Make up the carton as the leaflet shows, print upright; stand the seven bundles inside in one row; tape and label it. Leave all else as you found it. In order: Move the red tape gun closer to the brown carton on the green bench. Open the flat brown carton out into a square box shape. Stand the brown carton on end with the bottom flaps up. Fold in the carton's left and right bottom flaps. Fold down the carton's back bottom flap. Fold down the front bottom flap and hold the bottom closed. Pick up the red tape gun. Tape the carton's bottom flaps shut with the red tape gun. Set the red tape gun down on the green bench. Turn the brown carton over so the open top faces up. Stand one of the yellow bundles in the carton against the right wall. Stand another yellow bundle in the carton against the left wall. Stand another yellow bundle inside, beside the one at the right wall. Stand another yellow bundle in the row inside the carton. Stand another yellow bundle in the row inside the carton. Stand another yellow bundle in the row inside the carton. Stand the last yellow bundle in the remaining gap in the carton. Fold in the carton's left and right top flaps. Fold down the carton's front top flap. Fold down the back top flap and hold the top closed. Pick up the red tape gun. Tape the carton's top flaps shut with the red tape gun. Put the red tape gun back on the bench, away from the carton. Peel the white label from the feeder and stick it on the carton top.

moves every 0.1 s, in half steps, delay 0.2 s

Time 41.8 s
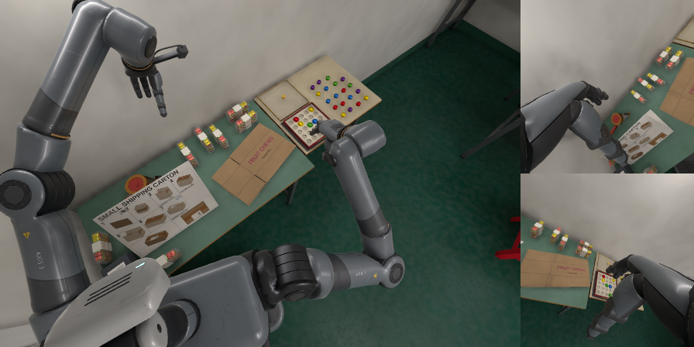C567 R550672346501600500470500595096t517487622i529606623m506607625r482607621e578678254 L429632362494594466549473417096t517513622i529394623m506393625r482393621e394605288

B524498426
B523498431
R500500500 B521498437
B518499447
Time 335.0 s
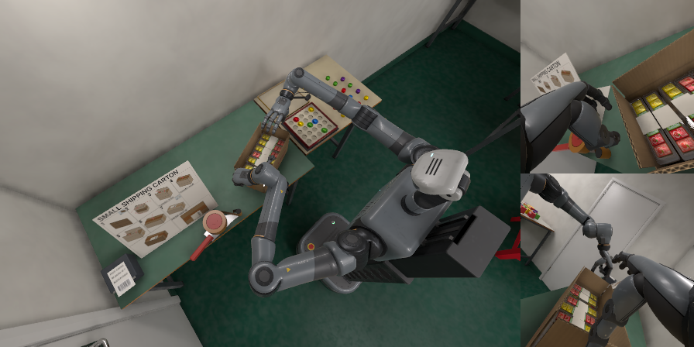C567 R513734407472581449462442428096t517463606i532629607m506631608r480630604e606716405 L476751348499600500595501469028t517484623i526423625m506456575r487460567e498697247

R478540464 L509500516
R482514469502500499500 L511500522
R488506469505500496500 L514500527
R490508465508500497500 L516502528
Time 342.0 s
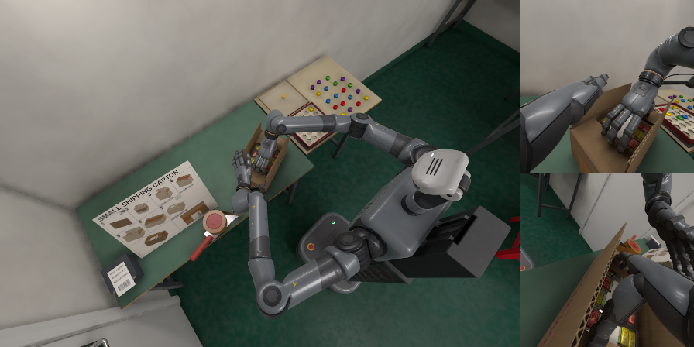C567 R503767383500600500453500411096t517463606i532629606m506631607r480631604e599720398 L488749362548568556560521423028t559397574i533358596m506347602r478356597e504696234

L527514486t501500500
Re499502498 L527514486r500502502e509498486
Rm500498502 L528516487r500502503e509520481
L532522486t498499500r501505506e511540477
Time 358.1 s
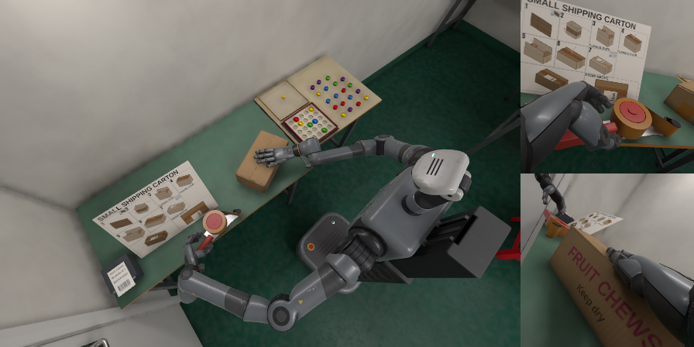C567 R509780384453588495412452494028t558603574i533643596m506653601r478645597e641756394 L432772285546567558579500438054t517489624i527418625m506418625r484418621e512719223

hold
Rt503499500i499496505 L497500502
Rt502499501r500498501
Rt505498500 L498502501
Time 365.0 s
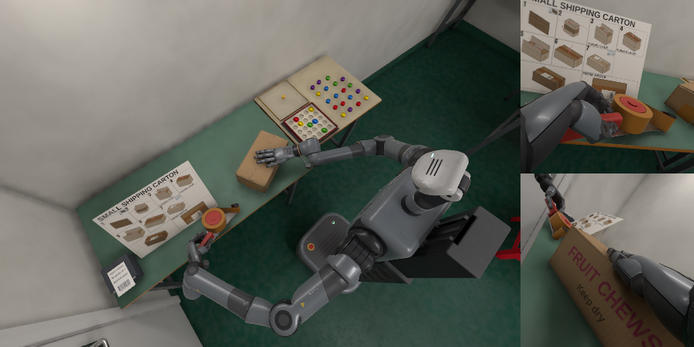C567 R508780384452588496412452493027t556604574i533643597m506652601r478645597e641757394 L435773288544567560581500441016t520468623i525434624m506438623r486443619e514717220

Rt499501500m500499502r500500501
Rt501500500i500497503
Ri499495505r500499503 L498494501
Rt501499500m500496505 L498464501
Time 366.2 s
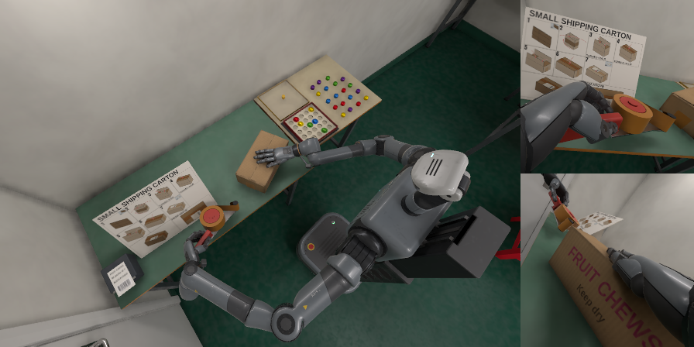C567 R508779383452588495412452493028t558603574i533643596m506653602r478645597e641756394 L435763288544567560581500441016t520468623i525434624m506438623r486443619e515711218

Ri499496505 Le510550500
Rt501500500 Le512554503
Le511558509
Rr500500499 Le511554512
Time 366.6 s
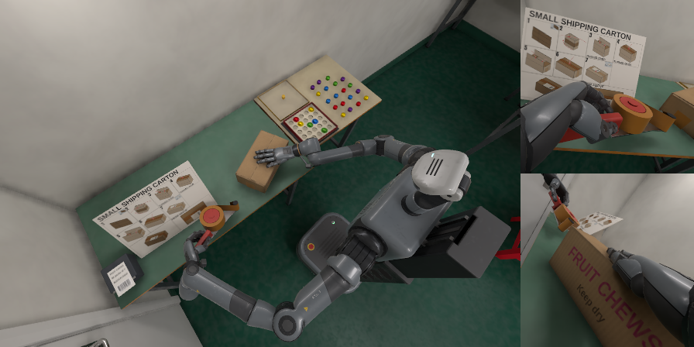C567 R508779383453588495412452493028t558603574i533643596m506653601r478645597e641756394 L435763288544567560581500441016t520468623i525434624m506438623r486443619e516718218

Ri500496504r500499500
Rt501499500
Rm500498502r500499502
Rt501500500i499495505r500501500
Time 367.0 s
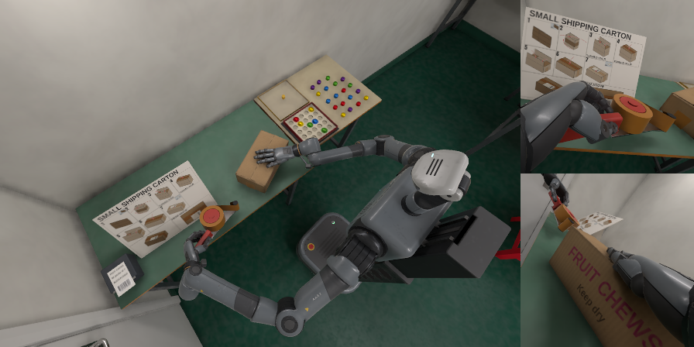C567 R508780383452588495412452493028t558603574i533643596m506653601r478645596e641756394 L435763287544567560581500441016t520468623i525434624m506438623r486443619e518727220

Rt501500500r500500501
Rt500501500r500499501 L506488515504504502500
Rt501500500 L522464543505514504500
L534444567508520504500
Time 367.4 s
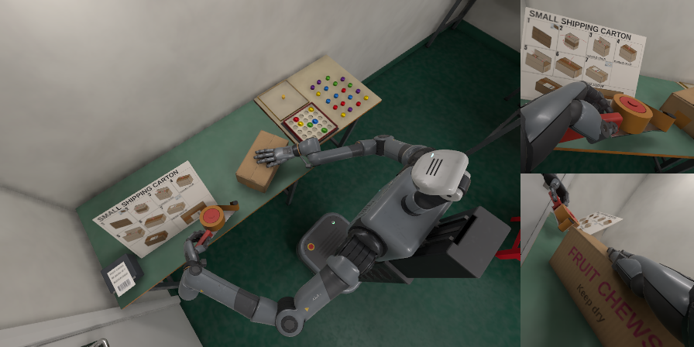C567 R508780384453588495412452493028t558603574i533643596m506653601r478645596e641756394 L435763288544567560581500441016t520468623i525434624m506438623r486443619e518727220

L539438573508522504500
Rt502499501 L539442573509522506500
Rt501499501i499495506 L536442573510522507500
Rr500499501 L537444574510522507500
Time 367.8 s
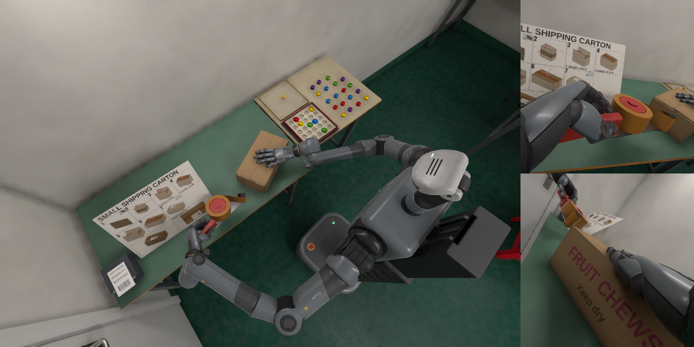C567 R508780384452588495412452493028t558603574i533643596m506653601r478645596e641756394 L441753299549566556573505431016t520468623i525434624m506438623r486443619e516727221

Rt499500500 L540446575510520510500e481490519
Rt501499500r500499501 L541446577511520512500e483492520
Rt500499500 L540448575511520512500e481502529
Rt501499500 L539450578511520512500
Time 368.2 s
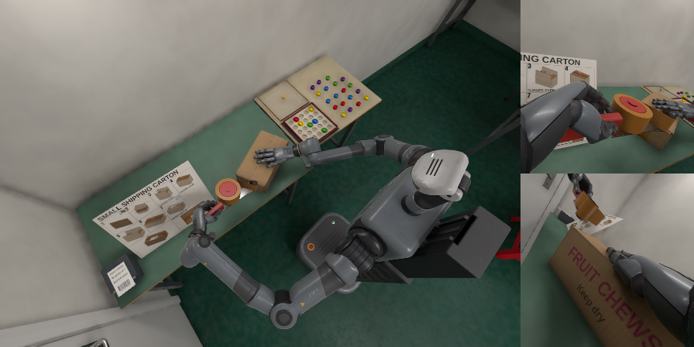C567 R508779384452588495412452493028t559603574i533643596m506653601r478644597e641756394 L450741316553567552560514421016t520468623i525434624m506438623r486443619e513726225

Rt502499500 L541454579511520515500
Rt504499500 L543454580512520516500
Rr500499502 L543456580511520519500
L543458580511518519500
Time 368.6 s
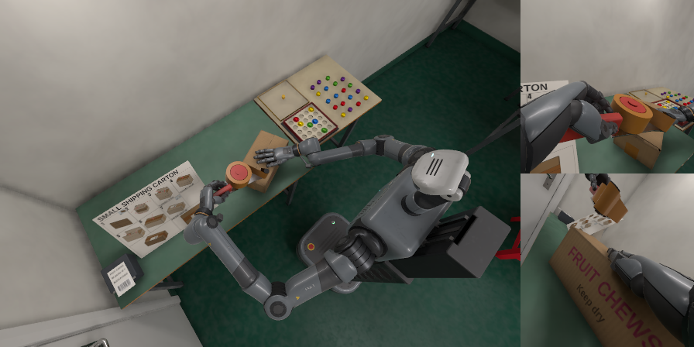C567 R508779384453588495412452493028t557603574i533643596m506653601r478644597e641756394 L459730332554570548544525414016t520468623i525434624m506438623r486443619e508726232

Rt501500500 L545460581511518519500
Rt499500500r500499501 L547464582511518522500e478492548
L547466582510518525500e479488550
L549468583507518527500e481492559
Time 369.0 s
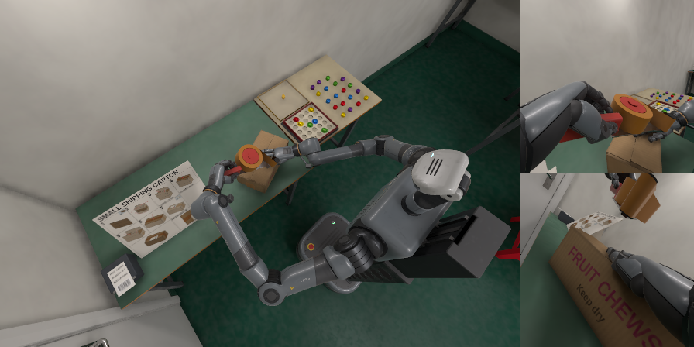C567 R508780384452588495412452493028t559603574i533643596m506653601r478645597e641756394 L469721350550574545526536411016t520469623i525435624m506438623r486443619e503726243

Rt498500501r500500499 L549470583507516527500
Rt501499501 L550476582507516530500
Ri499495505r500499501 L551478584505518531500
L554478584502518533500
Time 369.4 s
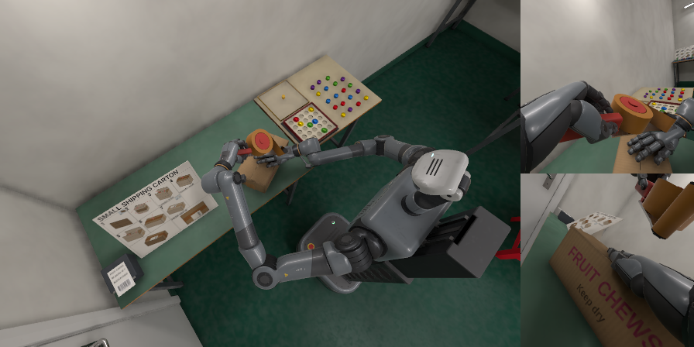C567 R508780384452588495412452493028t557603574i533643596m506653601r478645597e641756394 L478716365541581542508543410016t520469623i525435624m506438623r486443619e499724255

Rm500499502 L554482584502516536500
Rt502500500 L554484584500516537500
L556486583498516538500
Rt500500499m500500501 L556488583497516540500
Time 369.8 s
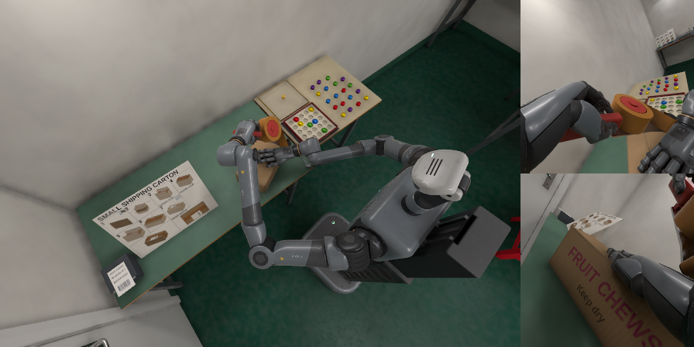C567 R508779383453588495412452493028t557603574i533642597m506653601r478644597e641756394 L491711386523589539482543411016t520469623i525435624m506438623r486443619e497720271

Rm500499501 L556490580494514539500
Rt498500500 L554490577492514540500
Rt500500501m500498502 L555492576491514541500e523444582
Rt502499501m500499501 L554492574489512540500
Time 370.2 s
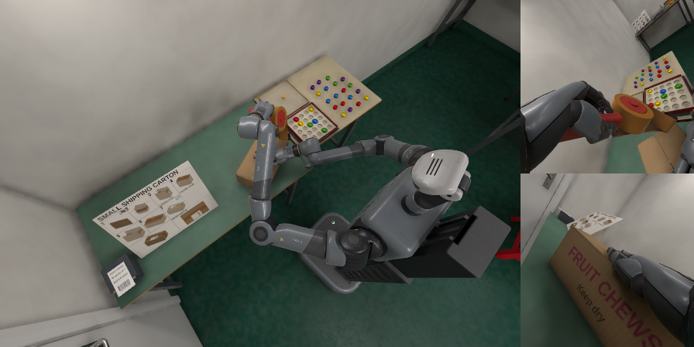C567 R508780384453588495412452493028t557603573i533643596m506653602r478645597e641756394 L503709404499594533460530414016t519469623i525435624m506438623r486442619e498712289

Rt501500500m500498502 L554492570487512539500
Rt499500500m500499500 L551496567485512541500
L548502562485512541500
Rt498500500m500500499 L539522551488508531500
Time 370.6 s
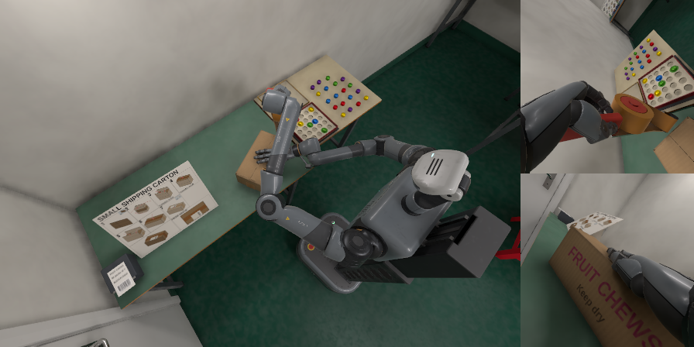C567 R508779384452588496412452493028t558603574i533642597m506652603r478644597e641756394 L514708419473593526445507417016t519468623i525435624m506438623r486442619e505700307

Rt497501500m500500499 L522558531493504518500
Rt498501500m500500499 L507568512
Rt499500500m500500498 L498540504
Rt498501500m500500498
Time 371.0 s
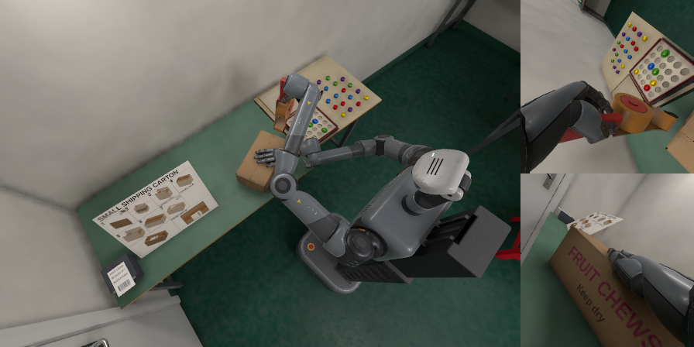C567 R508779384452588496412452493027t556604574i533642597m506652602r478644597e640756394 L523713430453586520440485421016t519468623i525435624m506438623r486442619e515695320

Rt497501500m500500498
Ri499496504m500501496
Rt496501501m500502495
Rm500502495
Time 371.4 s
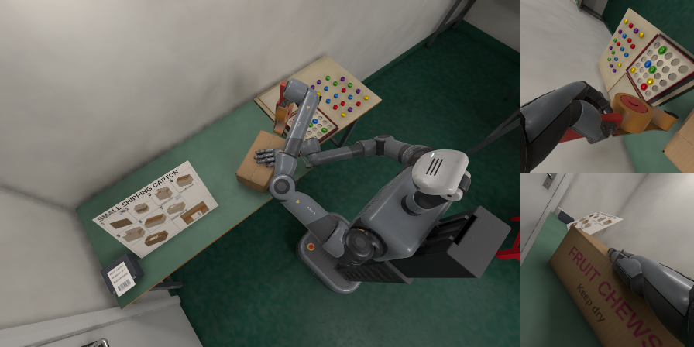C567 R508780384452588496412452493027t556604573i533642597m506653602r478644597e641756394 L523718430453586520440486421016t519468623i525435624m506438623r486442619e515698320

Ri499496505m500501498 L499500498
Rt498500500m500498504
Rm500498504 L497498500
Rm500498504
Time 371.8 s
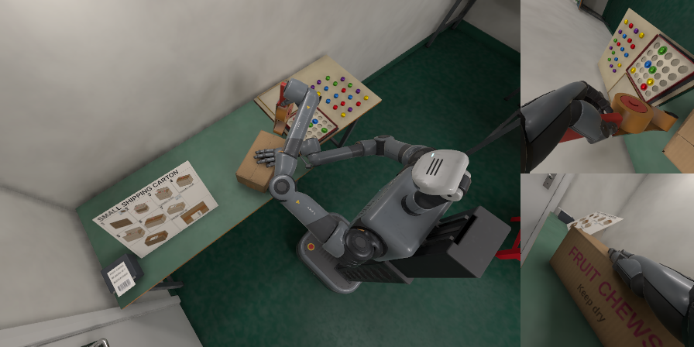C567 R509780383453588496412452493028t555604574i533642596m506655597r478645597e641756394 L523718430453586520440486421016t519468623i525435624m506438623r486442619e514698319

Rm500500501
L499502498
L495528486504498499500
Rr500498501 L490554473512498499500
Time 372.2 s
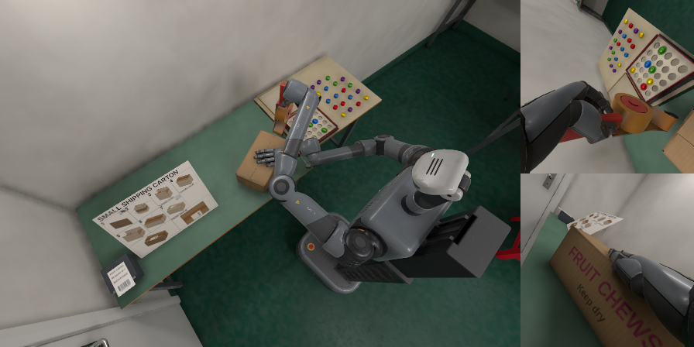C567 R508780383453588496412452493027t554604574i533643597m506653601r478645597e641756394 L522718430453586520440486421016t519468623i525435624m506438623r486442619e514698319

L488554469509498499500
Rm500501499 L490534473503498500500
Rm500499500r500499501 L494514485495500504500
Rm500500499r500501500 L496504495489500505500
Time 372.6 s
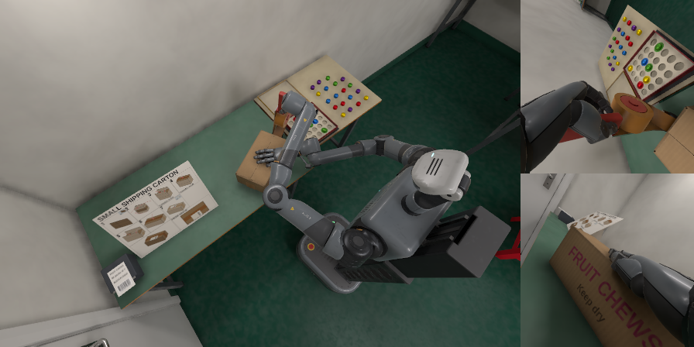C567 R508780383453588496412453493028t554604574i533643596m506654601r478644596e641756394 L521727426453585524441490420016t519468623i525435624m506438623r486442619e509706312

Rm500499500 L500498500486500508500
Rm500500501r500499501 L500498500484500509500
L497498500484500509500e514470522
Rr500499501 L497498500483500507500r500506497
